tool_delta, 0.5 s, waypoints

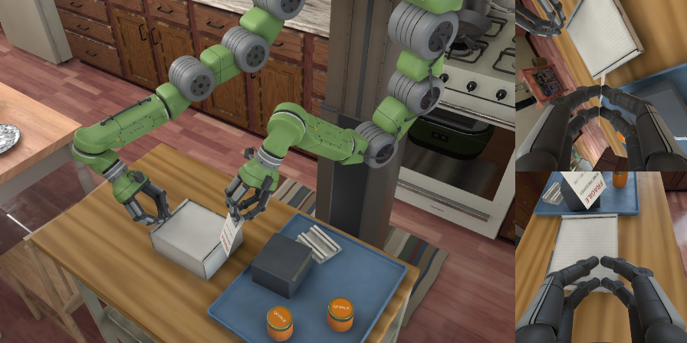R -293 885 825, 60 75 -29, -51 8 -86, 1, tips 19 -10 146, 18 7 145, -18 7 146, -18 -9 146. L -82 812 765, -49 84 -24, 80 54 27, 0, tips 18 5 145, 18 -6 145, -18 -8 145, -18 3 144. Base. Camera 1004, -3 67 75, 100 4 0

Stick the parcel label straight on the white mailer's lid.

R501499500500500500502t500500501i500502501m500502501r500500501 L570453539512474461500t500491496i500515492m500515493r500486493 B500500500
